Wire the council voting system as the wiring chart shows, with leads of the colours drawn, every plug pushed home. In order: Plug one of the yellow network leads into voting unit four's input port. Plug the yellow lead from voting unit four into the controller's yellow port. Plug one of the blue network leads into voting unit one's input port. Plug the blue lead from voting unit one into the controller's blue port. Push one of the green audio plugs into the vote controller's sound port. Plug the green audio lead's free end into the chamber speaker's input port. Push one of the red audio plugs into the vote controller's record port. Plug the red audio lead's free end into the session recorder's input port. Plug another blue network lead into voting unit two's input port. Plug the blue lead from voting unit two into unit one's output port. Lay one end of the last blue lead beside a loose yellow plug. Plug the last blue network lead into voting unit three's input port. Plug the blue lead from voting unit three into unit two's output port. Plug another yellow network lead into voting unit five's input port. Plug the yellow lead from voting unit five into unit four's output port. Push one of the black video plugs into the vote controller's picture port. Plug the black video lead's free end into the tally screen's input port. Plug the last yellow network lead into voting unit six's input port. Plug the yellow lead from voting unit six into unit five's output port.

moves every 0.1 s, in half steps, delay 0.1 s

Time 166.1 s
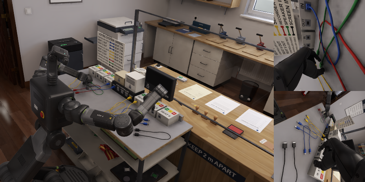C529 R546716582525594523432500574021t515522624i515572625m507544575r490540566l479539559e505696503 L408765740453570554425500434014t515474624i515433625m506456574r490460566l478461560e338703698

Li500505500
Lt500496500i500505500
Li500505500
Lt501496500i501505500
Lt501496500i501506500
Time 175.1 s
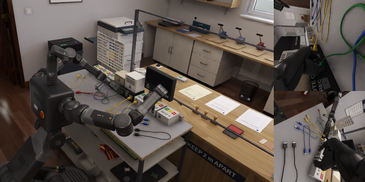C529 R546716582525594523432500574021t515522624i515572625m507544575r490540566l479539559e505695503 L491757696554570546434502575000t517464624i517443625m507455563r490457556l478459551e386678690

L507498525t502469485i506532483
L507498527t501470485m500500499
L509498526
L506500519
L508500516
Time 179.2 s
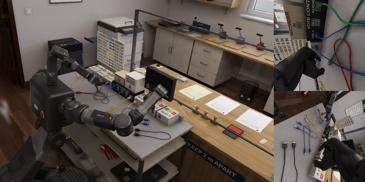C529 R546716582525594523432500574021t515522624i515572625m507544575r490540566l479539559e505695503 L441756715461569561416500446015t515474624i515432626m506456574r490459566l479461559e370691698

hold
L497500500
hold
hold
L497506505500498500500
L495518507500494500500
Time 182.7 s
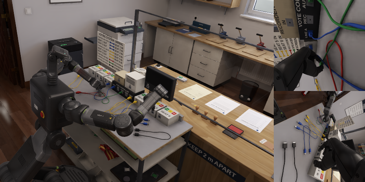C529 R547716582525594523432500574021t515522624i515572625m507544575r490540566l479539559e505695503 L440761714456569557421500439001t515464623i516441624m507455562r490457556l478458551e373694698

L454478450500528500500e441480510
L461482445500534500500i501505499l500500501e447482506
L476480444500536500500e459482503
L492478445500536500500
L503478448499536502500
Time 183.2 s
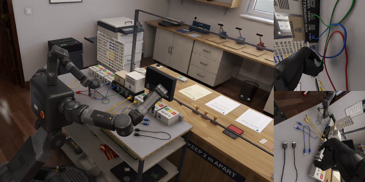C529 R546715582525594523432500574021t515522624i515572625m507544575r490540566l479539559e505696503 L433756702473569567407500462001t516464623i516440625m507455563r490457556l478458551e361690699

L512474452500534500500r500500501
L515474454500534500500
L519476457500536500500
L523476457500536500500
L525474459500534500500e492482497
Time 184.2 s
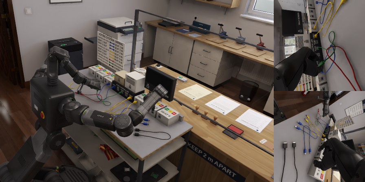C529 R546715582525594523432500574021t515522624i515572625m507544575r490540566l479539559e505696503 L446744679514568572402499520001t515464623i516441625m507455563r490457557l478458552e358683698

hold
L500496497
hold
hold
hold
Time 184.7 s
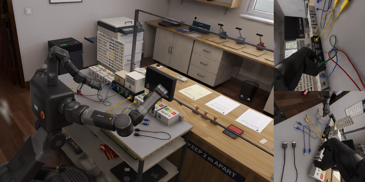C529 R546716582525594523432500574021t515522624i515572625m507544575r490540566l479539559e505696503 L447743678516569571403500523001t515464624i516441625m507455563r490457557l478458552e358682698

hold
hold
hold
hold
hold
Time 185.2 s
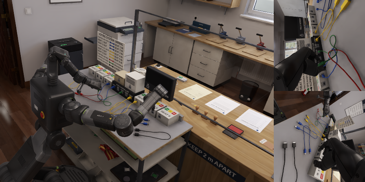C529 R547716582525594523432500574021t515522624i515572625m507544575r490540566l479539559e505696503 L447743678516569571403500523001t516464624i516441625m507455563r490457557l478458552e358682698

hold
hold
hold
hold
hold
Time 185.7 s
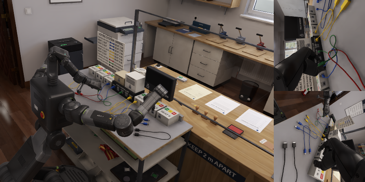C529 R547716582525594523432500574021t515522624i515572625m507544575r490540566l479539559e505696503 L447743678516569571403500523001t516464624i516441625m507455563r490457557l478458552e358682698

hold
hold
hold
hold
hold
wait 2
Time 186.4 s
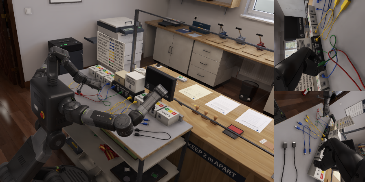C529 R547716582525594523432500574021t515522624i515572625m507544575r490540566l479539559e505696503 L447743678516569571403500523001t516464624i516441625m507455563r490457557l478458552e358682698

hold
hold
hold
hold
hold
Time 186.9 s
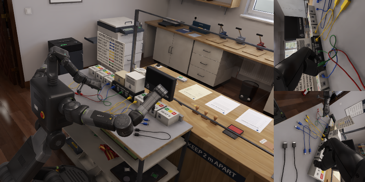C529 R547716582525594523432500574021t515522624i515572625m507544575r490540566l479539559e505696503 L447743678516569571403500523001t516464624i516441625m507455563r490457557l478458552e358682698

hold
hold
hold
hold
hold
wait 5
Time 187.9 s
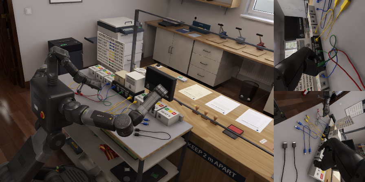C529 R547716582525594523432500574021t515522624i515572625m507544575r490540566l479539559e505696503 L447743678516569571403500523001t516464624i516441625m507455563r490457557l478458552e358682698

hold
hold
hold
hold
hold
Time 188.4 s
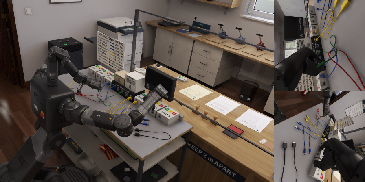C529 R547716582525594523432500574021t515522624i515572625m507544575r490540566l479539559e505696503 L447743678516569571403500523001t516464624i516441625m507455563r490457557l478458552e358682698

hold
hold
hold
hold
Lt502494499
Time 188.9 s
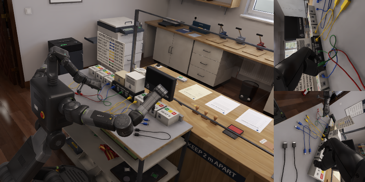C529 R547716582525594523432500574021t515522624i515572625m507544575r490540566l479539559e505696503 L447743678516569571403500523001t516464624i516441625m507455563r490457557l478458552e358682698

hold
hold
hold
hold
hold
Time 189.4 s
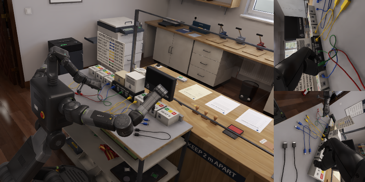C529 R547716582525594523432500574021t515522624i515572625m507544575r490540566l479539559e505696503 L447743678516569571403500523001t516464624i516441625m507455563r490457557l478458552e358682698

hold
hold
hold
hold
hold
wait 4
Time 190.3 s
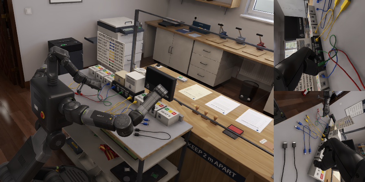C529 R547716582525594523432500574021t515522624i515572625m507544575r490540566l479539559e505696503 L447743678516569571403500523001t516464624i516441625m507455563r490457557l478458552e358682698

hold
hold
hold
hold
hold
hold
Lt501493498
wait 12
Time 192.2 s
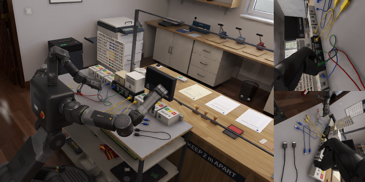C529 R547716582525594523432500574021t515522624i515572625m507544575r490540566l479539559e505696503 L447743678516569571403500523001t516463624i516440625m507455563r490457557l478458552e358682698

hold
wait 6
L497504493493502503500
L500508486485502504500
L502512480479502505500
L502516477474504506500
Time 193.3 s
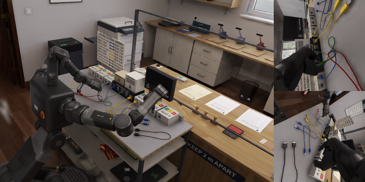C529 R546716582525594523432500574021t515522624i515572625m507544575r490540566l479539559e505696503 L447745675515575564403500524001t516463624i516440625m507455563r490457557l478458552e358682698

L502518477468504507500
L503516478464504509500
L503514478464504509500e497494498
L503514478464504509500
L503516478464504509500t500494498
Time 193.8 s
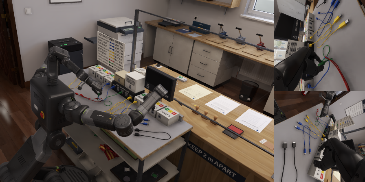C529 R546716582525594523432500574021t515522624i515572625m507544575r490540566l479539559e505696503 L449751668510593536404500528001t516463624i516440625m507455563r490457557l478458552e357682698

L503520478466504510500
L503518478466504510500
L503520478466504510500
L503524478467504508500
L503530478467504508500
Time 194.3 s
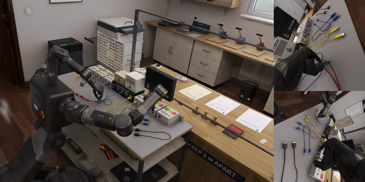C529 R547716582525594523432500574021t515522624i515572625m507544575r490540566l479539559e505696503 L450757661502600507405500531000t515463624i516440625m507455563r490457557l478458552e358685698

L503536482477504505500
L501542488488502503500t501495498i501508498e515520503
L497536493t501494498e514510500
L495524497t501492498i501510497r500500499e510508500
L495510497t502490497i502511496l501500499
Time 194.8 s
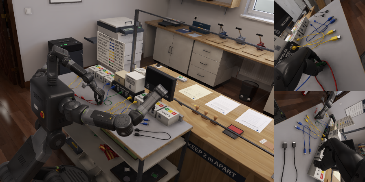C529 R547716582525594523432500574021t515522624i515572625m507544575r490540566l479539559e505696503 L451765659500600499405500532000t514463624i516441625m507455563r490457557l478458552e361689699

Lt502488496i502513495
Lt503487495i503515495
Lt503485495i503516494m500500499
hold
Lt503487496i502514495
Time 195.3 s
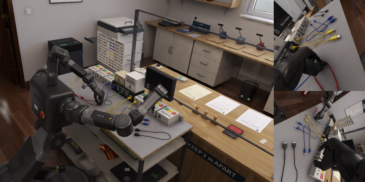C529 R547716582525594523432500574021t515522624i515572625m507544575r490540566l479539559e505696503 L451765658500600499405500532000t514463624i517442625m507455562r490457556l478458551e361689699

L495502497512500497500t503490497i501511496
L493502495525500493500t502492498i500509497
L493504493534500490500t502494498i500507498
L495504494535500488500t502495498m500500501
L495504494535500488500t502495499i501505499r499500501l500500501
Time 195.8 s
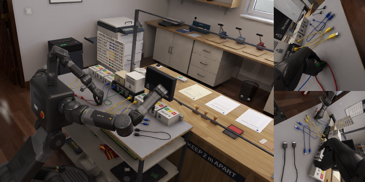C529 R546716582525594523432500574021t515522624i515572625m507544575r490540566l479539559e505696503 L450765658506598518405500532001t513465624i516442625m507455562r490457556l478458551e363690699

L493504495535500488500t502495499m500500502
L495506497535498488500i500504499m500500502r500501502l500501502
L495506497535498488500t502495499m500500502
L495506497535498488500m500501502r500501502e542516493
L497506498535500488500m500501502l501500501
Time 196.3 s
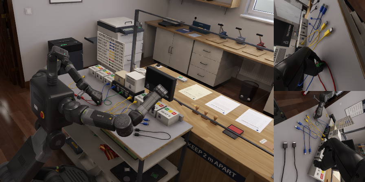C529 R546715582525594523432500574021t515522624i515572625m507544575r490540566l479539559e505696503 L450765657516587546405500532001t513465624i516442625m507456565r490458558l478459553e370694698

L497506498535500488500
L497506498537500490500r500500501
L497506498538498488500i500503499m500500501l500500501
L497506498535498488500
L497504498523500492500t502495499
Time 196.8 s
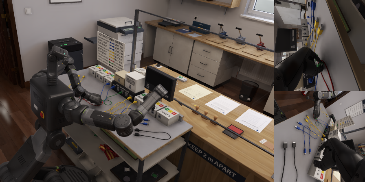C529 R546716582525594523432500574021t515522624i515572625m507544575r490540566l479539559e505696503 L450765657524565572405500532001t514466624i516442625m507456567r490458560l478459554e381700695

L497502500511500495500
hold
hold
hold
Lt502490497i501508498m499500501r500500501
L498494503t503484494i503514495m499500500r500500499
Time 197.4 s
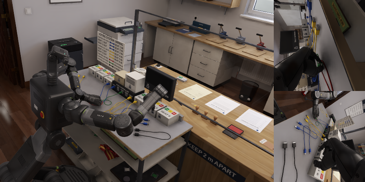C529 R546715582525594523432500574021t515522624i515572625m507544575r490540566l479539559e505696503 L450766657525563573405500532001t514466624i516442625m507456567r490458560l478459554e383702695

L498488503t503479493i503518493m500499498r500499498l501500498
L499478502t503480493m500500497r500499497e500482500
L500468500t503487495i502513495m500500497l500499498e501474498
L498464499t502492497i501508497m500500497r500499498l500499498e498472499
L497466500m500499498
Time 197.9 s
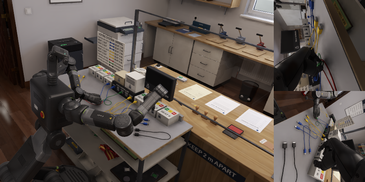C529 R547716582525594523432500574021t515522624i515572625m507544575r490540566l479539559e505696503 L450760657525563573405500532000t514464624i516442625m506456564r490457557l478459552e383697695

L497474500
L497482500
hold
hold
hold
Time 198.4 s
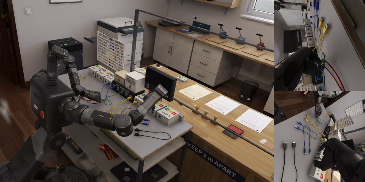C529 R547716582525594523432500574021t515522624i515572625m507544575r490540566l479539559e505695503 L450757657525563573405500532001t514464624i516442625m506455563r490457556l478458551e382695695

L516498509498506499500
L533500519495514497500
L548500529492522494500
L556502532489528492500t502489497i502511497e451494514
L560502536486534492500t502487496i502513496e453492511
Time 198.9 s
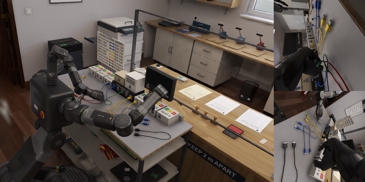C529 R546716582525594523432500574021t515522624i515572625m507544575r490540566l479539559e505695503 L460757662536566566410505544001t514464624i516442625m506455563r490457556l478458551e375694697

L562502537486536492500t502485496i502515495e459494510
L565504539486536492500t502484494i503517493e474504506
L565510539486532492500t502482493i503519492e490510503
L552522530488522496500t503481493i504520492e507522500
L536530521494512498500e516530499
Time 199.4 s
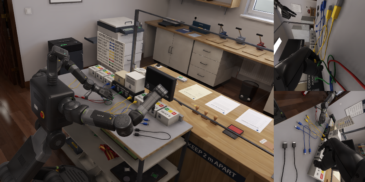C529 R547716582525594523432500574021t515522624i515572625m507544575r490540566l479539559e505695503 L477762670555570545426515566000t515460623i519447624m506455563r490457556l478458551e370695698

L516528509
L505518503t502489496i499510495r500500499
Lt502487495i498512494
hold
L497498500
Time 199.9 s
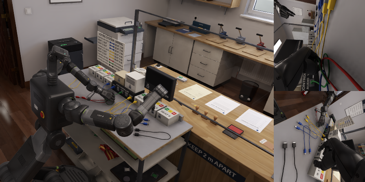C529 R546715582525594523432500574021t515522624i515572625m507544575r490540566l479539559e505696503 L479765671556570544427516566000t513458622i518449623m506455563r490457556l478458551e372699698

Lt504486494i502513494
hold
hold
Lt502492497i498508496m500500502r500500501l500500501
Lt502507501i497496500m500501506r500503503l500501503
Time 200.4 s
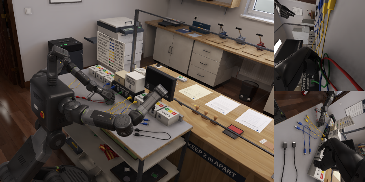C529 R547716582525594523432500574021t515522624i515572625m507544575r490540566l479539559e505696503 L479765671556570545427516566000t514457622i520449624m506455563r490457556l478458551e372699698

Lt501519502i497482502m500501510r500502506l501502507
Lt501520502i497480502r500502508l500501504
Lt500518501m500500505
Lt501513501r500500504l500500502
Lt502510501
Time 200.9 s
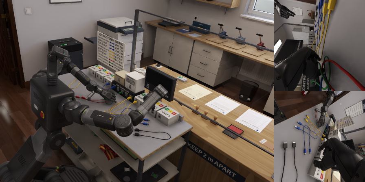C529 R547716582525594523432500574021t515522624i515572625m507544575r490540566l479539559e505696503 L479765671556570545427516566020t513477624i515428626m506456574r490460565l478460557e372699698

Lt503508501
Ll500500501
hold
L496490502
L496476502t504505501l501501501
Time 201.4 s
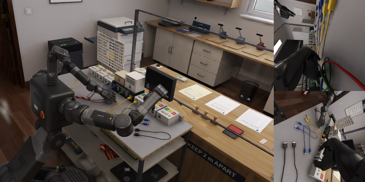C529 R547716582525594523432500574021t515522624i515572625m507544575r490540566l479539559e505696503 L479764671556570545427516566024t514481624i515428626m506456574r490460566l478460559e372698698

L497456500
L498442499t500497500
L498442499t498495500
L498452499t498495500
L497468500
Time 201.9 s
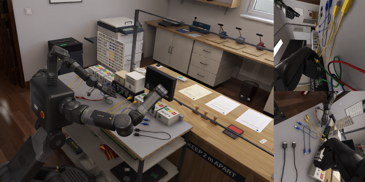C529 R546716582525594523432500574021t515522624i515572625m507544575r490540566l479539559e505696503 L479752671556570545427516566023t516480625i515428626m506456574r490460566l479461560e371688697

L497480500
L497490500
hold
hold
L497502500497502505500t499501500i500499500
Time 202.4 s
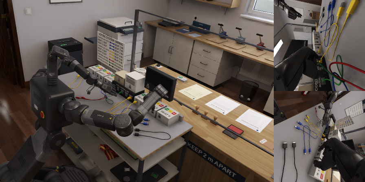C529 R547716582525594523432500574021t515522624i515572625m507544575r490540566l479539559e505696503 L479750671556570544427516566022t516479625i515428626m506456574r490460566l479461560e371686697

L497508500492504511500t499506500i500493500
L499510502486506520500t500510500i500490500
L500512500483506524500
L500512500481506526500
L500512503481506526500
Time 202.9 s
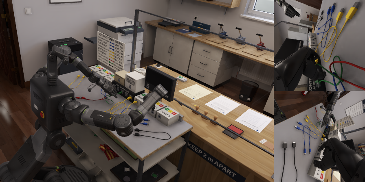C529 R547716582525594523432500574021t515522624i515572625m507544575r490540566l479539559e505696503 L479754671545583533428512568036t515488625i515418626m506456574r490460566l479461560e378672691

L502504504484506523500e555440451
L499504504488504521500e536466467
L493510503490504520500
L496510502489504519500
L502508501485504521500e531506488
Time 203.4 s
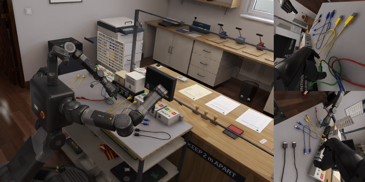C529 R546716582525594523432500574021t515522624i515572625m507544575r490540566l479539559e505696503 L478757671530593521429506570037t515489625i515418626m506456574r490460566l479461560e388664682

L502512501483504527500e535520493
L499516502485506528500
L499514502485506524500
L499510502487504518500e524524497
L497504500491502513500e516522502
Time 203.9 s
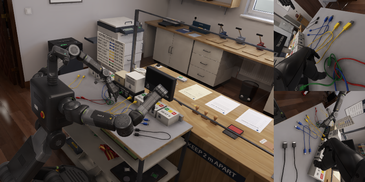C529 R547716582525594523432500574021t515522624i515572625m507544575r490540566l479539559e505696503 L478761671510599508432501573037t515489625i515418626m506456574r490460566l479461560e396669681

L494494501
L494482501e492498504
L494468501500500500500e487492505
L493460500e484490506
L492454501e479486505
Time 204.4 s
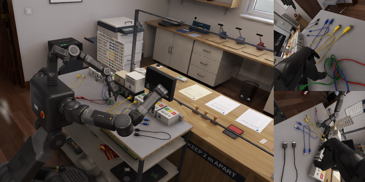C529 R546716582525594523432500574021t515522624i515572625m507544575r490540566l479539559e505696503 L477756671506600506432500573037t515489625i515418626m506456574r490460566l479461560e394668682

L492448501e475486507
L490448500e477486505
L491450499e479488505
L493460500e485492504
L494468501e488494503
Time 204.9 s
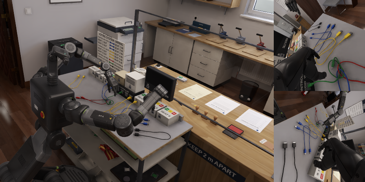C529 R546715582525594523432500574021t515522624i515572625m507544575r490540566l479539559e505695503 L476744671507600506432500573037t515489625i515418626m506456574r490460566l479461560e388665683

L494480501e492500504
Le495504504
L497496500
hold
hold
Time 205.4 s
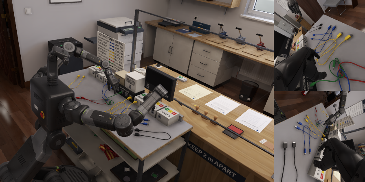C529 R547716582525594523432500574021t515522624i515572625m507544575r490540566l479539559e505696503 L476742671507600506432500573037t515489625i515418626m506456574r490460566l479461560e386665684

hold
R482504514501498498500 L481492513501500498500t499498500i500501500e482504512
R468512531501494498500t500504500i500496500 L463484530t499492500i500507500e458510524
R451518551502488497500 L445476549502500497500t500497500i500504500e433520536
R439522565503484495500t500501500i500499500 L433474560503500495500t501494499i501505499m500500499r500500499l500500499e419526538
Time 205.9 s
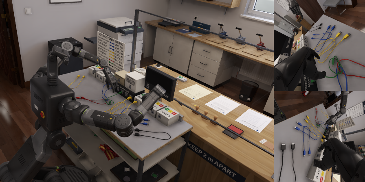C529 R542718587525593525429500571017t515525624i515569625m507544575r490540566l479539559e505696504 L470739676508599507432500573029t515484625i515423626m506456574r490460566l479461560e378667688

R433526573506482495500t500504499i500496499m500500499 L425470567505500493500t500499500i500502500m499500500r499500500l500499500e407526534
R432526574508482496500t499500500i500499500m499500500 L421466569507502493500t500496500i500505500m500500501l500499500e405522526
R429528575508480496500t500502500i500497500 L420466571507502493500t500496500m500500501l500500501
R429528575508478496500t501508499i501492499m500500498r500500498l500500498 L420466571507500493500
R429526575509478494500t500500501i500500501m500499500r500500501l500500501 L420468571506500495500t501490498i501509498m500500498r501500498l500500498
